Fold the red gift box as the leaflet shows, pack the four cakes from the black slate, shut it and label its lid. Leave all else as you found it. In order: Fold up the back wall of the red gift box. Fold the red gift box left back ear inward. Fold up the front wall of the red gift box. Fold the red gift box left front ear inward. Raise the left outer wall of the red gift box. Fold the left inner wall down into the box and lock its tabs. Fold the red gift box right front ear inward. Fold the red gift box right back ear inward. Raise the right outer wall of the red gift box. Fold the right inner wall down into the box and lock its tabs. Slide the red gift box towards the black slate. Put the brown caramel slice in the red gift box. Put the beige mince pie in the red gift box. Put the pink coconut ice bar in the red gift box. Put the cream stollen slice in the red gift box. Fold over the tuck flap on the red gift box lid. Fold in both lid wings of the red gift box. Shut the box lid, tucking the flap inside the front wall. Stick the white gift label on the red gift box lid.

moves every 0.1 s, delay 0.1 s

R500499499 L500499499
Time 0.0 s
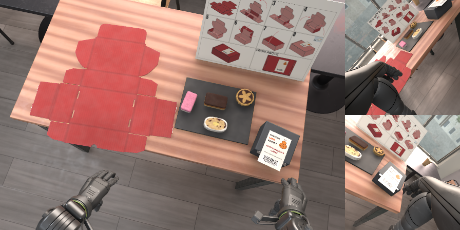C573 R572709254500600500548500588081t513490603i518589604m503590605r489590602l476588586e606654172 L451713257500600500452500412081t513510603i518411604m503410605r489410602l476412586e397702185

R500497499 L500497499
R500493499e499495501 L501493499e500494501
R501487498e500488500 L501486498e500487500
R501480498e500480500 L501479498e500479500
R501473498e500475500 L500473498e500475501
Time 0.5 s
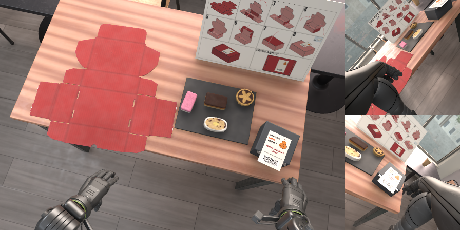C573 R572706254500600500548500588081t513490603i518589604m503590605r489590602l476588586e606651171 L451711257500600500452500412081t513510603i518411604m503410605r489410602l476412586e397699185

R500467498e499472500 L500467499e500472503
R500467499e499472500 L500468499e500472503
R500470499e499473500 L500470499e500472502
R501474499e500475501 L500474498e500474500
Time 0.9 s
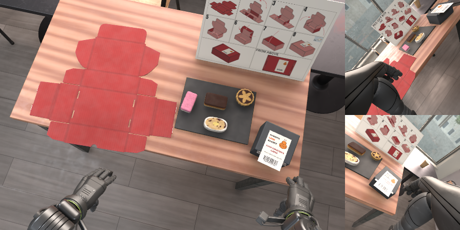C573 R572696254500600500548500588081t513490603i518589604m503590605r489590602l476588586e605641171 L451701257500600500452500412081t513510603i518411604m503410605r489410602l476412586e397690186

R501474498e500474501 L501473498e500473500
R501473498e500474501 L501473498e500473500
R500472498e499473501 L501472499e500472501
R500472498e499473501 L500472499e500472501
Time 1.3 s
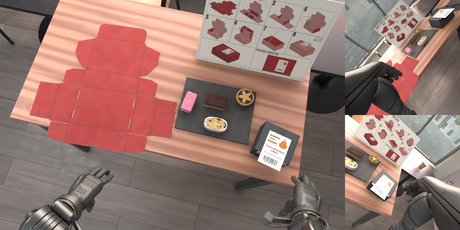C573 R572687254500600500548500588081t513490603i518589604m503590605r489590602l476588586e606633171 L451692257500600500452500412081t513510603i518411604m503410605r489410602l476412586e397681186

R500472499e499473501 L500471499e500472501
R500472499e499473501 L500472498e500473500
R501472499e499473501 L501472498e500472500
R501472498e500473501 L501472498e500473500
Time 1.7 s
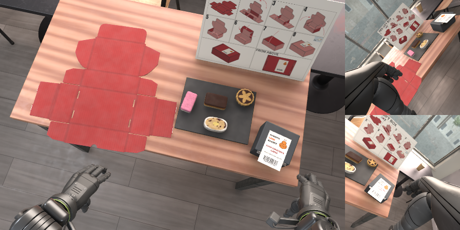C573 R572678254500600500548500588081t513490603i518589604m503590605r489590602l476588586e605623171 L451683257500600500452500412081t513510603i518411604m503410605r489410602l476412586e397672186

R501472498e500473501 L500471499e500472500
R500472498e500473501 L500471499e500471500
R500473498e499473501 L500473499e500472499
R500477498e499475502 L501478498e500473498
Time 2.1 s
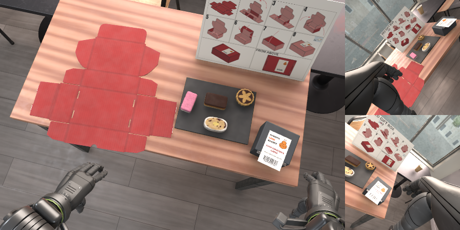C573 R572669254500600500548500588081t513490603i518589604m503590605r489590602l476588586e606614171 L451673257500600500452500412081t513510603i518411604m503410605r489410602l476412586e397663186

R500484499e499481502 L501484498e500480498
hold
hold
hold
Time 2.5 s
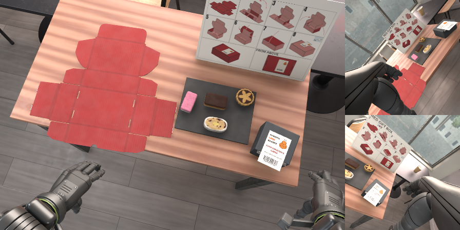C573 R572664254500600500548500588081t513490603i518589604m503590605r489590602l476588586e606609172 L451669257500600500452500412081t513510603i518411604m503410605r489410602l476412586e397658185

hold
R501498498
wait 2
B501502501
B502507502
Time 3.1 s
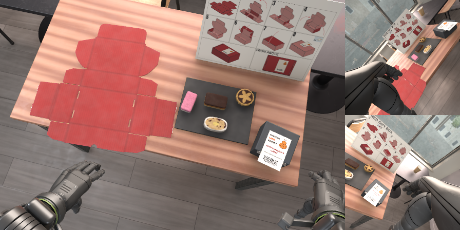C573 R572664254500600500548500588081t513490603i518589604m503590605r489590602l476588586e605609172 L451669257500600500452500412081t513510603i518411604m503410605r489410602l476412586e397658185

B505513503
R498500500 B507519505
B509525507
B511531509
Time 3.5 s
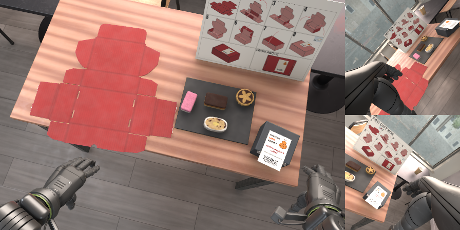C573 R567664259500600500547500588081t513490603i518589604m503590605r489590602l476588586e599609179 L445668261500600500453500412081t513510603i518411604m503410605r489410602l476412586e391658190

B514536510
B515541512
B517546513
B518550514
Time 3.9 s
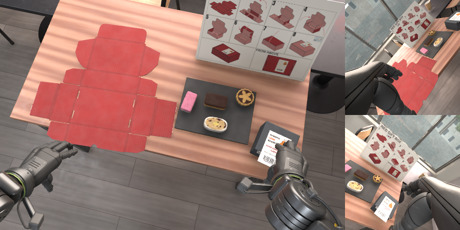C573 R551664274500600500544500590081t513490603i518589604m503590605r489590602l476588586e585609196 L430669272500600500456500410081t513510603i518411604m503410605r489410602l476412586e376658199

B519553515
B520557516
B521559517
B522561517
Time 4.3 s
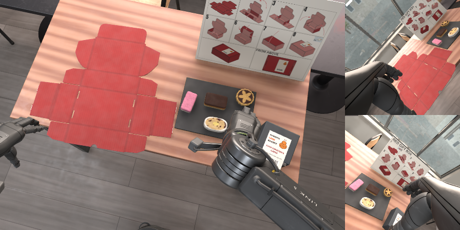C573 R527664295500600500540500592081t513490603i518589604m503590605r489590602l476588586e565609219 L406669287500600500460500408081t513510603i518411604m503410605r489410602l476412586e356658212

B522562518
B523563518
B523563518
B522563517
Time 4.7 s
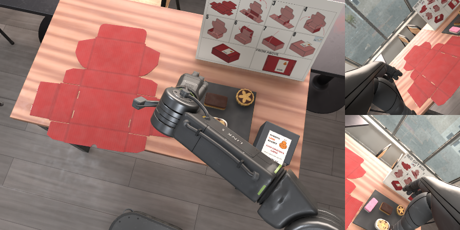C573 R499664317500600500535500594081t513490603i518589604m503590605r489590602l476588586e541609243 L378669302500600500465500406081t513510603i518411604m503410605r489410602l476412586e332658225

B522561517
B521559517
B521557517
B519554515
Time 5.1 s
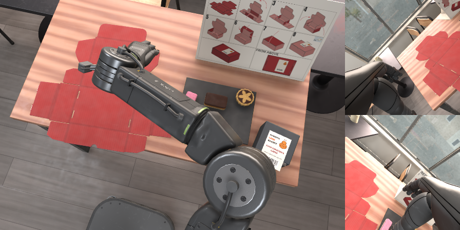C573 R470664336500600500530500595081t513490603i518589604m503590605r489590602l476588586e517609265 L351669316500600500470500405081t513510603i518411604m503410605r489410602l476412586e309658236

B518550514
B517546513
B515542512
B513537510
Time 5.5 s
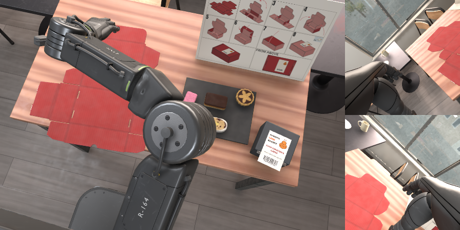C573 R447664351500600500526500597081t513490603i518589604m503590605r489590602l476588586e497609281 L328669326500600500474500403081t513510603i518411604m503410605r489410602l476412586e291658244

B511531509
B510526508
B508520506
B505514504
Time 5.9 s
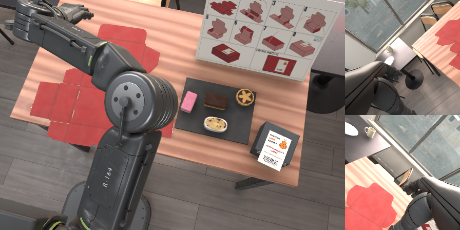C573 R432664360500600500524500597081t513490603i518589604m503590605r489590602l476588586e485609290 L314669332500600500477500403081t513510603i518411604m503410605r489410602l476412586e280658248

B503507502
hold
hold
hold
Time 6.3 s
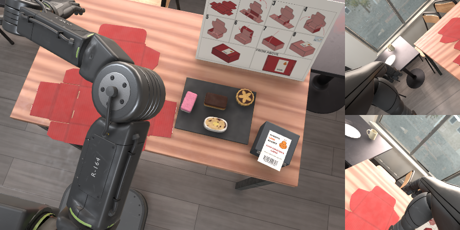C573 R429664362500600500523500597081t513490603i518589604m503590605r489590602l476588586e483609291 L311669333500600500477500403081t513510603i518411604m503410605r489410602l476412586e278658249

hold
hold
hold
hold
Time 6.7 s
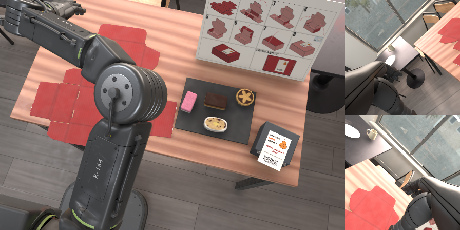C573 R429664362500600500523500597081t513490603i518589604m503590605r489590602l476588586e483609291 L311669333500600500477500403081t513510603i518411604m503410605r489410602l476412586e278658249

hold
R519518501503494500500 L510518508512503497500
R535537504505488500500 L520537517522506493500e511536478
R547554504507484500500 L533552523528508492500e517551477
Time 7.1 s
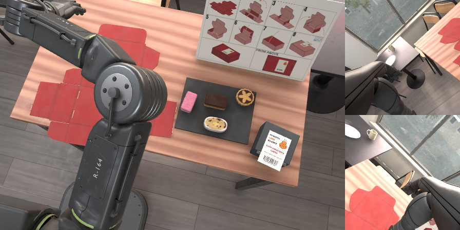C573 R431667362500600501520499598081t513490603i518589604m503590605r489590602l476588586e488612291 L312672335502600506476506403081t513510603i518411604m503410605r489410602l476412586e279661246

R550560501508483500500 L544554525527509492500e518548486
R549564497509484501500 L552553525523509494500e514536498
R547565493509484501500 L555552524519509495500e511528509
R546566491509485501500 L558550523515509497500e511526521
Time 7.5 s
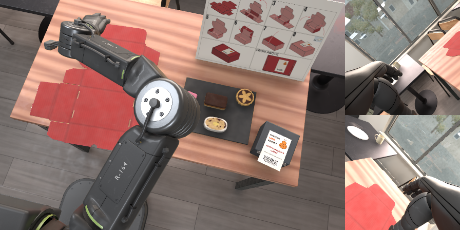C573 R447687364499599511501489599081t513490603i518589604m503590605r489590602l476588586e503625286 L326689344511594532468534412081t513510603i518411604m503410605r489410602l476412586e284675244

R545566489509486501500 L560548523512509498500e514530530
R546566489509486502500 L562545523509510499500e520535536
R547566489510487502500 L563544523506510500500
R548564490511487502500 L565542523503509500500
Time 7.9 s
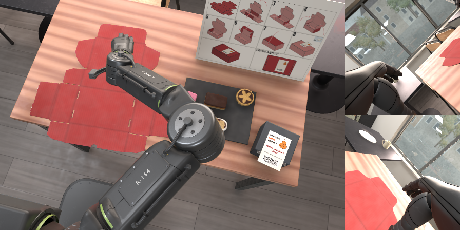C573 R462708361495598520485479597081t513490603i518589604m503590605r489590602l476588586e515641277 L345705353517589543461546420081t513510603i518411604m503410605r489410602l476412586e290686254

R548563490511487502500 L566541524501509501500
R548559492511488502500 L567539524500509501500
R546553494510490501500 L567538525498510501500
R534537495507493500500 L567537526497510501500
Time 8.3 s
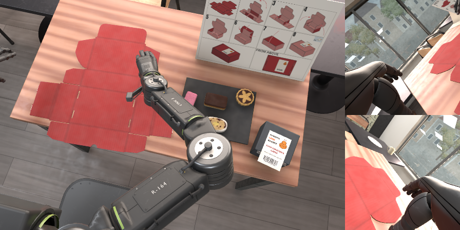C573 R477729359488594531472467590081t513490603i518589604m503590605r489590602l476588586e520660266 L366719361521589542453546425081t513510603i518411604m503410605r489410602l476412586e303699267

L567536527495510502500
R507506498502499500500 L567535528493510502500
L563532527492509502500
L546521519495507501500
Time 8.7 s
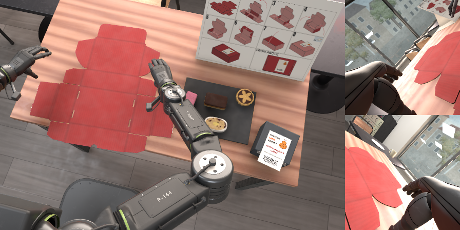C573 R484736358487593535468463587081t513490603i518589604m503590605r489590602l476588586e520666263 L388732370523591533444541428081t513510603i518411604m503410605r489410602l476412586e319704283

L526510510
L510503502499502500500
hold
hold
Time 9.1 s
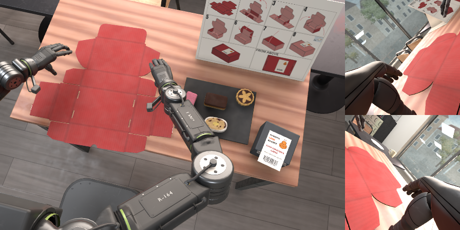C573 R484736358487593535468463587081t513490603i518589604m503590605r489590602l476588586e520666263 L398736373524593529440537429081t513510603i518411604m503410605r489410602l476412586e325704287

L499499500
hold
hold
hold
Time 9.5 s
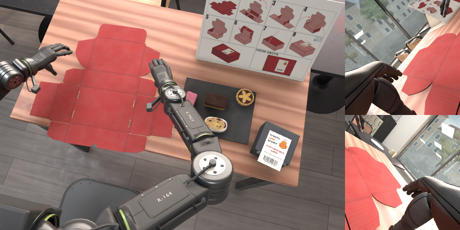C573 R484736358487593535468463587081t513490603i518589604m503590605r489590602l476588586e520666263 L397736373524593529440537429081t513510603i518411604m503410605r489410602l476412586e324704288

hold
R499498498 L499499498
hold
hold
R499499499
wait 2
R498508500 L499508500
R498517502 L499516501
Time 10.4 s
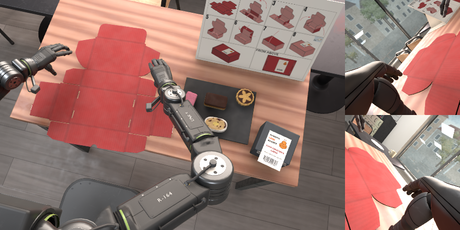C573 R484736358487593535468463587081t513490603i518589604m503590605r489590602l476588586e520667263 L397736373524593529440537429081t513510603i518411604m503410605r489410602l476412586e324704287

R497524503 L500524502500499500500
R497525503 L500525502
R495521500 L501521499
R494516496 L502515495
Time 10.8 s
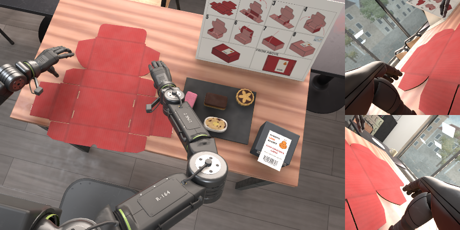C573 R483743359487593535468463587081t513490603i518589604m503590605r489590602l476588586e517673264 L397743374524593529441537428081t513510603i518411604m503410605r489410602l476412586e326705287

R491508491 L503509489
R489504485 L502504485
R487502477500501500500 L498502480500502500500
R486502471500502500500t503498500 L494501477500503500500
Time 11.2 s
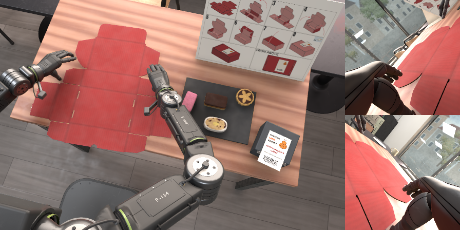C573 R480746357487593535468463587081t510491604i518589604m503590605r489590602l476588586e517676261 L398746371524593529441537429081t511509604i518411604m503410605r489410602l476412586e326707284

R485502466501503500500t505497499 L490501476500504500500
R485502463501504500500e508511470 L489501475500504499500t503503499
R485502462501504501500t506496499 L488501474500504499500t503504499
R486501464501504501500t506496499 L489502474500504499500
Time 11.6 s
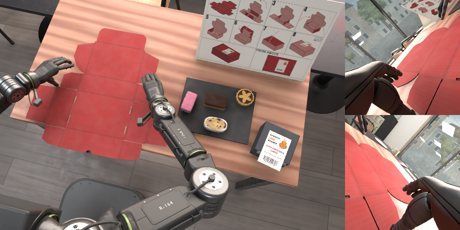C573 R475746346489593535471463588081t510491603i518589604m503590605r489590602l476588586e520678252 L395746363525593528438537431081t512508604i518411604m503410605r489410602l476412586e320706279

R489501474 L491502481t502505499
Rt505496499 Lt502505498
Rt504496499 Lt502505498
Lt501505498
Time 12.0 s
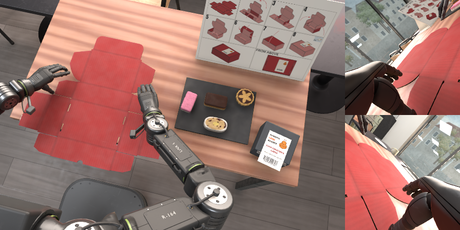C573 R472746338490593536473463589081t513490603i518589604m503590605r489590602l476588586e521680247 L393746358526593527436537433081t513509604i518411604m503410605r489410602l476412586e316705277

hold
hold
R494492495500501500500 L498490502
R486484490499502500500 L496479506500499499500
